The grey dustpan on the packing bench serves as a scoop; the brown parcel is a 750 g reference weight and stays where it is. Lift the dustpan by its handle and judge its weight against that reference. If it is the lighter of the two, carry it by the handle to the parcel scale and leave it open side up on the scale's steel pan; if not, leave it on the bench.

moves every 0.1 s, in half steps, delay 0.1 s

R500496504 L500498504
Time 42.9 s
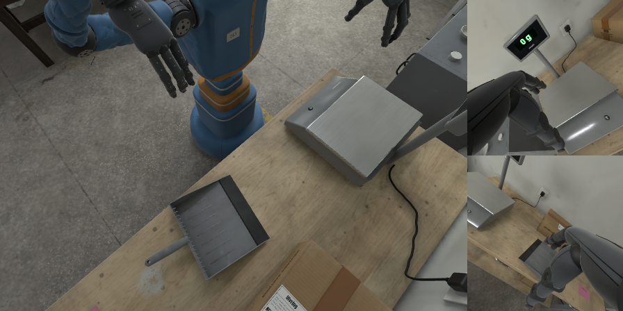C566 R463596343500600500568500427096t517487622i529606624m506607625r482607621e397604378 L585607385500600500432500573096t517513622i529394623m506393625r482393621e589593471

R498506492497502501500t500506502i499494501m500494500r501494500
R496520472493504500500t500511502i499489501m500488500r501488500
R492534453491504499500t500511501i499489501m500488500r501488500
R488544439488506500500t500512500i499488500m500488500r501489500
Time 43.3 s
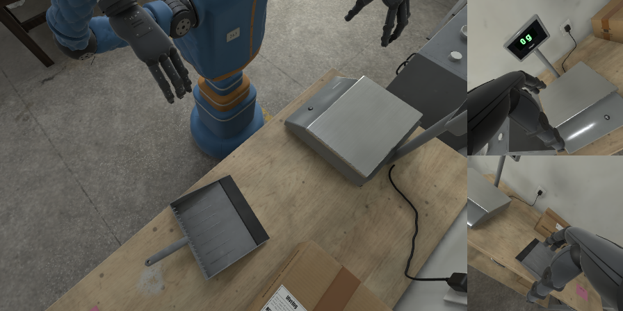C566 R462600336500600496566497425083t517497624i528596625m506597625r483596621e396607377 L585607385500600500432500573096t517513622i529394623m506393625r482393621e589593471

R489550430486506501500t500510500i499488500m500488500r501488500
R489554423484508500500t500511500i499489500m500488500r501488500
R488556420482508498500t500512500i499490500m500488500r501489500
R488556420482508498500i500497500m500499500r500495500
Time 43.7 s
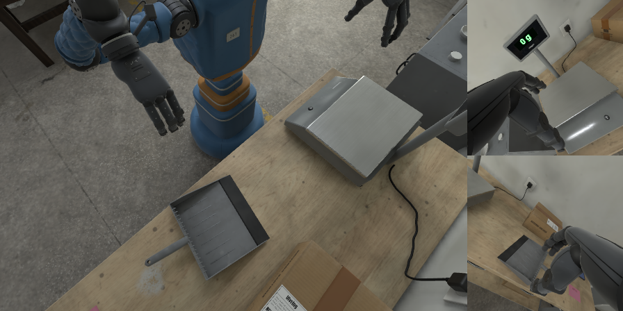C566 R459613318500599485562488423057t517509624i527582625m506583625r484583621e394617376 L585607385500600500432500573096t517513622i529394623m506393625r482393621e589593471

R488556420484508500500t499500500i500499500m500498500
R486556419484508500500t500502500i500498500m500498500r500498500
R486558419482508498500t500507499i500494499m500495499
R488558420482508498500t501519498i499489499m500494499
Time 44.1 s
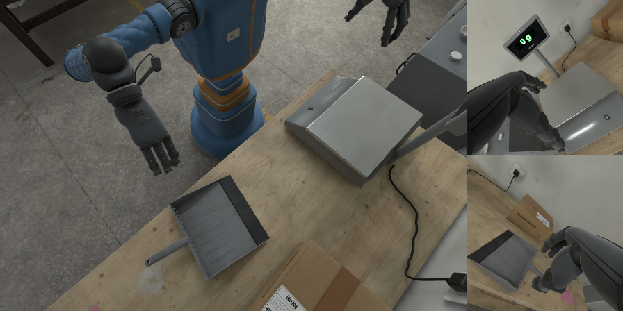C566 R457626299499596474557479421049t517514624i526579625m506580625r485579621e393624375 L585607385500600500432500573096t517513622i529394623m506393625r482393621e589593471

R488558420482508498500t500501500i500499500m500499500
R486556419482510498500
R486556419484510500500
R488556420483508501500
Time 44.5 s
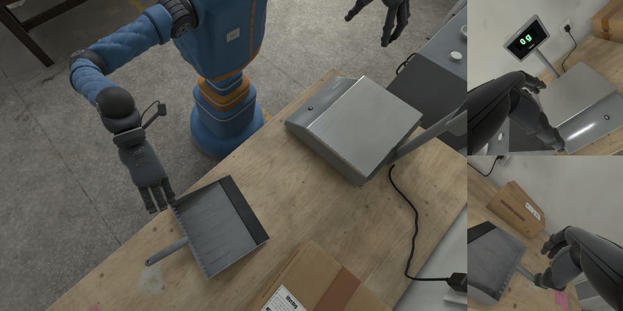C566 R454640280497593463552470420045t517517624i526577625m506578624r485579621e394625374 L585607385500600500432500573096t517513622i529394623m506393625r482393621e589593471

R489554423482508498500i500501500
R489550425482508498500e529484480
R490542435485506498500e533488476
R494534449489504498500e534486479
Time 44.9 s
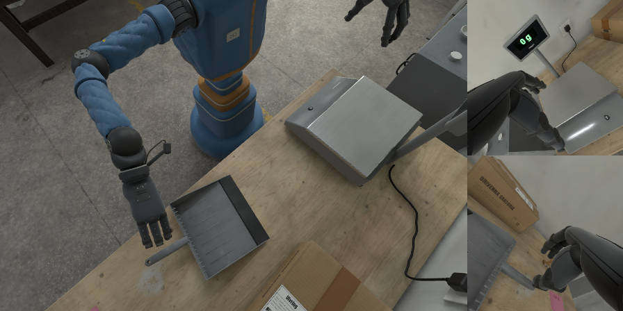C566 R451652263495588453548461421047t517515624i526578625m506578624r485579621e399622370 L585607385500600500432500573096t517513622i529394623m506393625r482393621e589593471

R495518469491504499500
R499502490
R502496501
hold
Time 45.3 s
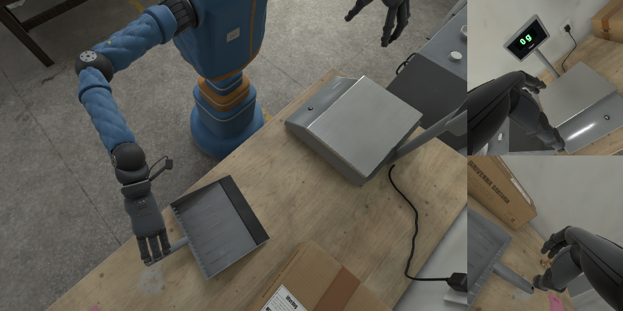C566 R450655258494586450546458422047t517515624i526578625m506578624r485579621e402621368 L585607385500600500432500573096t517513622i529394623m506393625r482393621e589593471

hold
hold
R500494504
R500492507
R500492507
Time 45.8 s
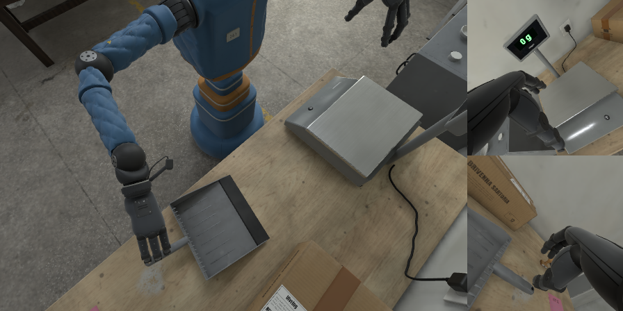C566 R450654258494586449546458422047t517515624i526578625m506578624r485579621e402621368 L585607385500600500432500573096t517513622i529394623m506393625r482393621e589593471

hold
hold
R499514506
R498536508
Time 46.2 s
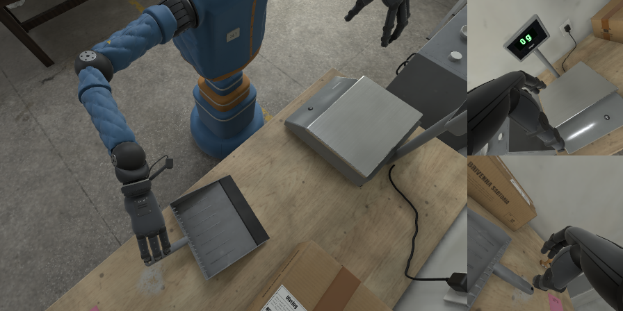C566 R450656259494586450546458422047t517515624i526578625m506578624r485579621e401621369 L585607385500600500432500573096t517513622i529394623m506393625r482393621e589593471

R499554506
R501562503
R504562498
R507554493
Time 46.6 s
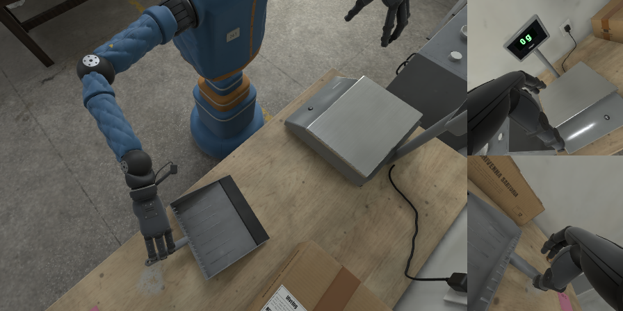C566 R450669258494586450546458422047t517515624i526578625m506578624r485579621e403624367 L585607385500600500432500573096t517513622i529394623m506393625r482393621e589593471

R509544489
R510538487
R509534489
R507528493
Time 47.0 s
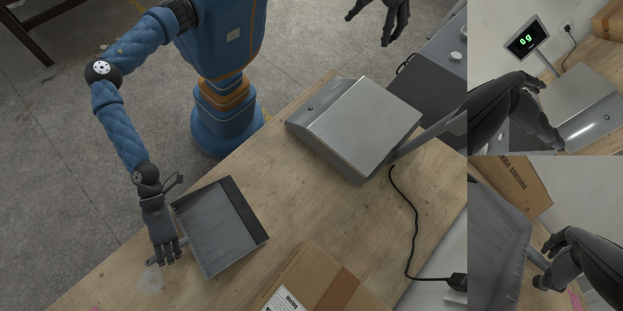C566 R453679255494586450546458422047t517515624i526578625m506578624r485579621e409625364 L585607385500600500432500573096t517513622i529394623m506393625r482393621e589593471

R504514498
hold
hold
hold
hold
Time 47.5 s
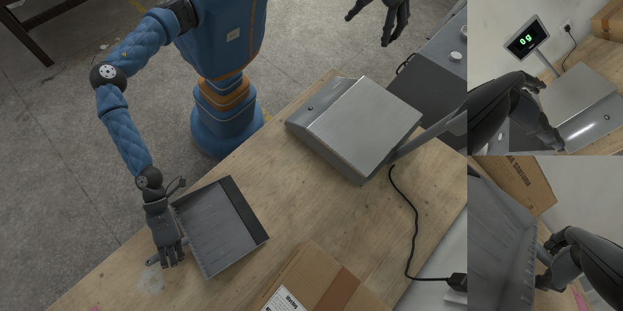C566 R453682254494586450546458422047t517515624i526578625m506578624r485579621e410626363 L585607385500600500432500573096t517513622i529394623m506393625r482393621e589593471

hold
Rt500505500i500495500m500495500r500495500
hold
Rt500505500i500495500m500495500r500495500
Rt500504500i500495500m500495500r500494500
Rt500504500i500495500m500495500r500495500
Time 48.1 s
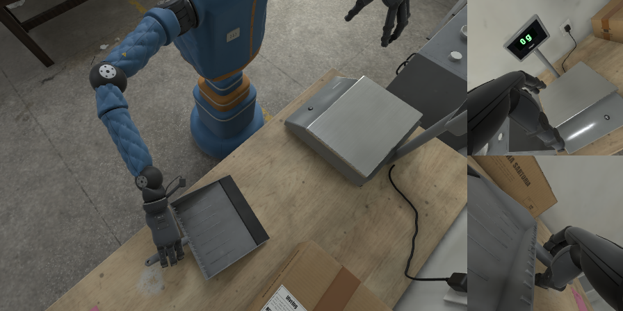C566 R453682254494586450546458422037t517520624i526573625m506573624r485574621e410626363 L585607385500600500432500573096t517513622i529394623m506393625r482393621e589593471

Rt500504500i500495500m500495500r500494500
Rt500504500i500495500m500495500r500494500
R501496503t500504500i500495500m500495500r501494500
Rt500505500i500495500m500495500r500497500
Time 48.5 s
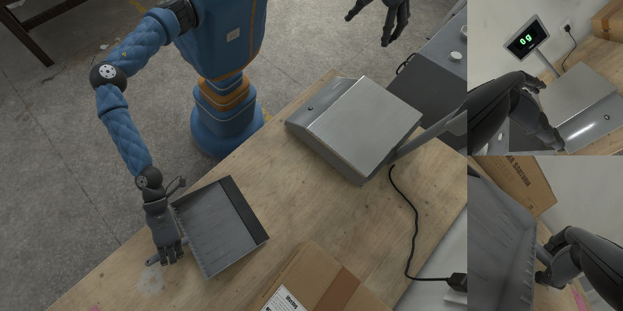C566 R453682254494586449546458422026t517524624i525567625m506567625r486567621e410626363 L585607385500600500432500573096t517513622i529394623m506393625r482393621e589593471

Rt500505500i500495500m500495500r500500499
Rt500505500i500495500m500495500
Rt500505500i500495500m500495500r500501500
Rt500505500i500495500m500495500
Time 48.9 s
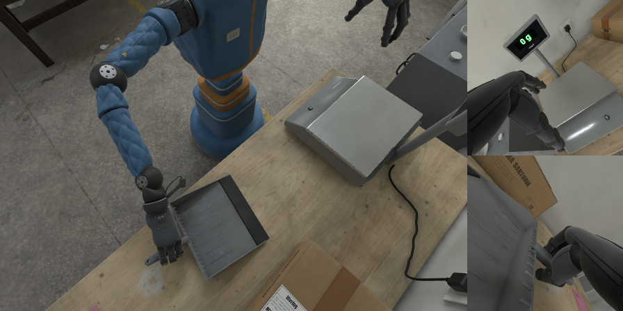C566 R453682254494586450546458422015t517530624i525561625m506561625r486566621e411626363 L585607385500600500432500573096t517513622i529394623m506393625r482393621e589593471

Rt500505500i499495500m500500499
Rt500500499i499495500
Rt500503499i500499499m500498499r500499500
Rt501513496i499493497m500494499r500498499
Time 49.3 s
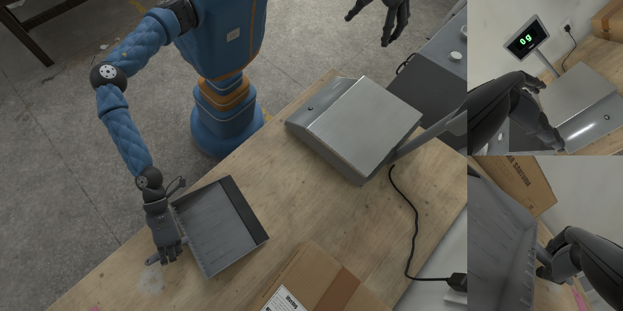C566 R453682254494586450546458422011t517531624i524557625m506561624r486566621e411626363 L585607385500600500432500573096t517513622i529394623m506393625r482393621e589593471

Rt503525492i499489495m500491498r500496499
Rt504531487i499485493m500490496r500496499
Rt503524489m500492496r500496499
R500482504500498496500t503520491i499486494r500495499
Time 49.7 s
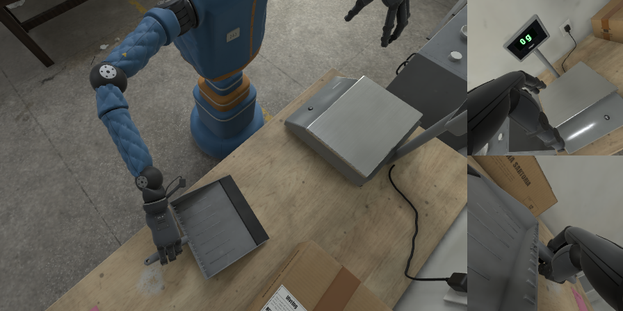C566 R453682254494586450546458422000t517541621i524554623m506555624r486565621e411626363 L585607385500600500432500573096t517513622i529394623m506393625r482393621e589593471

R500464504501496491500
R503450507504496486500t503517493r500494498
R511442513506498478500t504517493i499485494m500496498
R514436520508502472500e507448504
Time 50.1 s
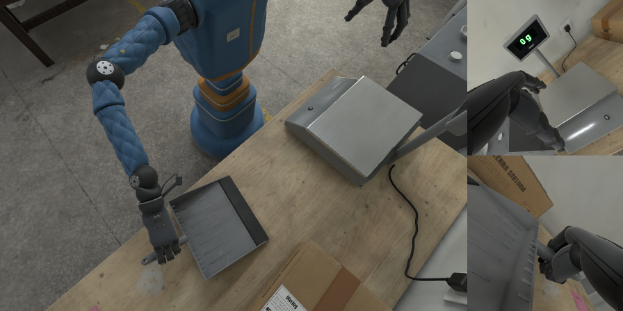C566 R454675255503587452545456422000t516543620i524554623m506552622r486561620e410619364 L585607385500600500432500573096t517513622i529394623m506393625r482393621e589593472

R518440528512504470500i499486494m500498499r500500501e500452512
R523442540513504468500e481474516
R529446553514506469500t505518493r500499500e460500523
R528448566513506471500m500497499r500497499e448518527
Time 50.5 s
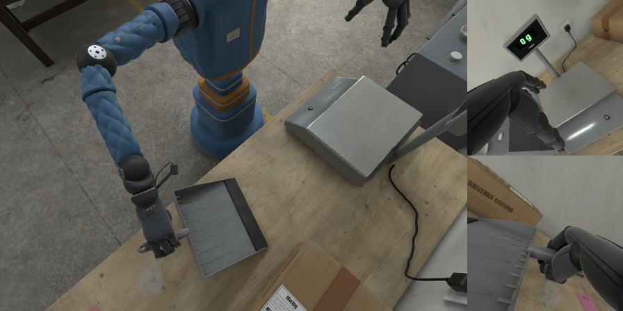C566 R459663261522589459532454417000t516543620i524552623m506552622r486560620e404614369 L585607385500600501432500573096t517513622i529394623m506393625r482393621e589593471

R526450577514504473500i499488495r500496499e441542532
R523456582514502478500i499487495e443584528
R517460579510500483500e460618523
R513470571506498490500i499486494e483620516
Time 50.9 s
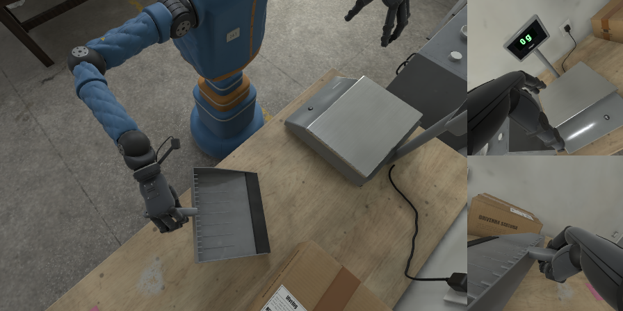C566 R465653277536587466521457412000t516543621i524552623m506552622r487557619e392633375 L585607385500600500432500573096t517513622i529394623m506393625r482393621e589593471

R506476560506498494500t505518492r500499500
R502480543
R498488522501498498500
R498494508r500499500
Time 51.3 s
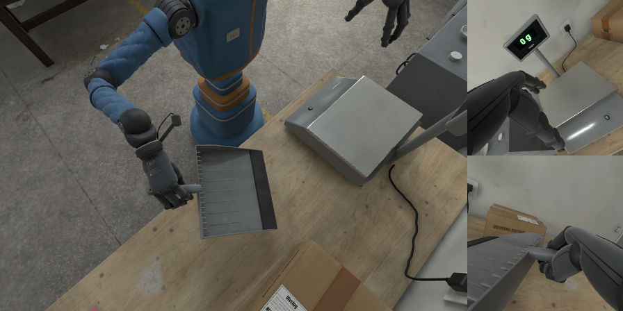C566 R467650287539587469521459411000t516543621i524552623m506552622r487556619e392646377 L585607385500600500432500573096t517513622i529394623m506393625r482393621e589593471

Rm500497499
Rr500499499
R498494503501500498500r500498499
R500494507
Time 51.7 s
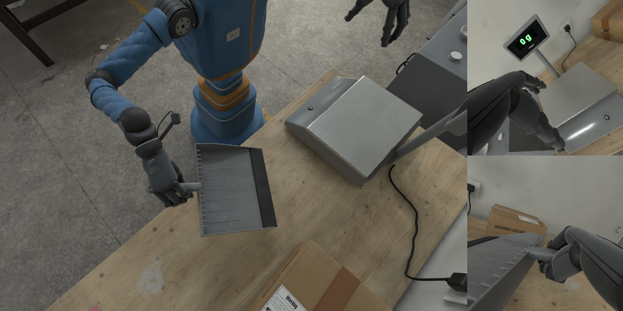C566 R467650287539587470521459411000t516543621i524552623m506551622r487555619e392646377 L585607385500600500432500573096t517513622i529394623m506393625r482393621e589593471

R514494516500496493500i499485493m500497498r500499500
R531492526499490486500
R548490536499486483500
R565486547499486483500t505518493
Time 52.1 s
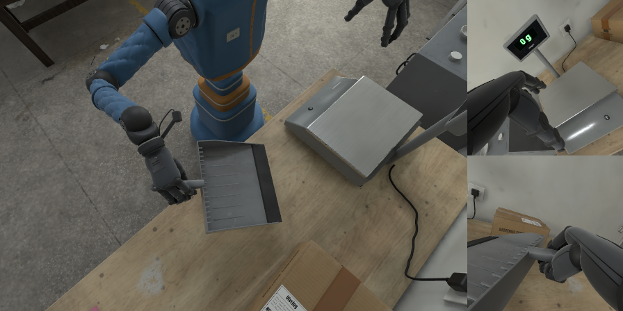C566 R472649291546584471523458412000t516543621i524552623m506551622r487554619e392648377 L585607385500600500432500573096t517513622i529394623m506393625r482393621e589593471

R577482550499486483500
R582478550499486486500
R570478543501490491500i499486494e498400487
R551480531500494496500e501356494
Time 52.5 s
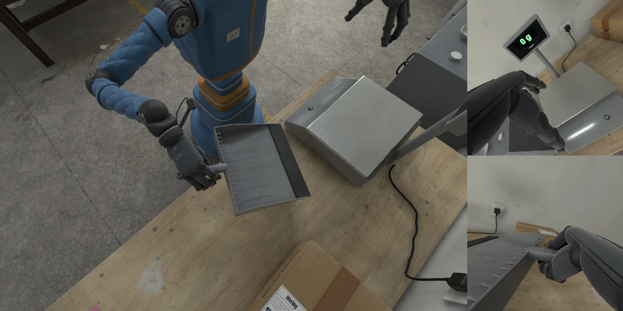C566 R489646301557579476527455415000t516542621i524552623m506551622r487554619e392637375 L585607385500600500432500573096t517513622i529394623m506393625r482393621e589593471

R546484528500494496500
R551484531500494496500
R569480537500492496500t506518492
R585474541501490498500r500499499 L501498503
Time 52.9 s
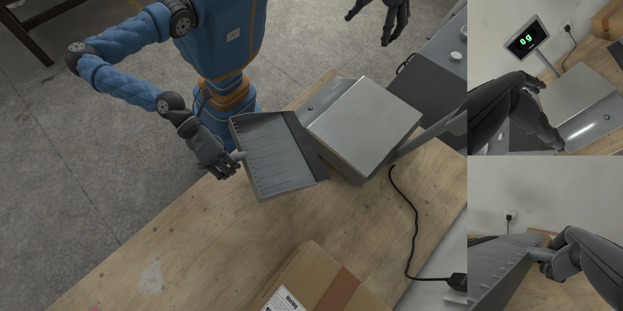C566 R501643307559578478530454417000t516542621i524552623m506551622r487554619e397614373 L585607385500600500432500573096t517513622i529394623m506393625r482393621e589593471

R593470543501490498500
R594470541500492500500
R593472540500492500500
R594472539500490500500
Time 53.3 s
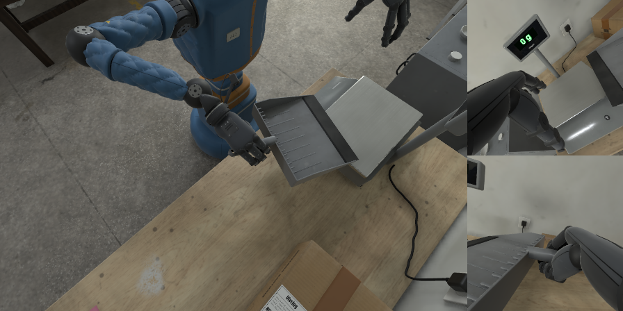C566 R522638315559579483537455419000t517543621i524552623m506551622r487553618e413600369 L585607385500600500432500573096t517513622i529394623m506393625r482393621e589593471

R594474534499490502500
R594476534499488502500
R595478532499488502500
R596478531499488502500e594474499
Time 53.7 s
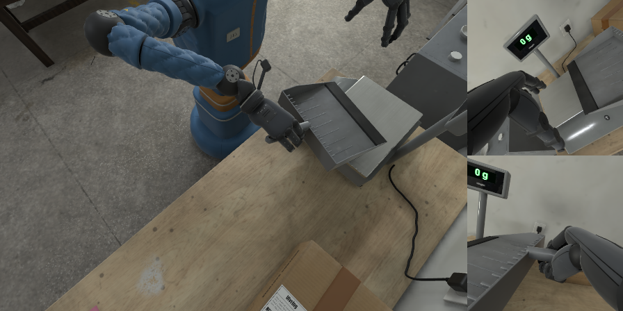C566 R543634322558580488545455423000t517543621i524552623m506551622r487553618e433590367 L585607385500600500432500573096t517513622i529394623m506393625r482393621e589593471

R597482529499486502500e593494494
R598490527499482502500e586516487
R596502524498480503500e588532483
R589514519495480504500e581544482
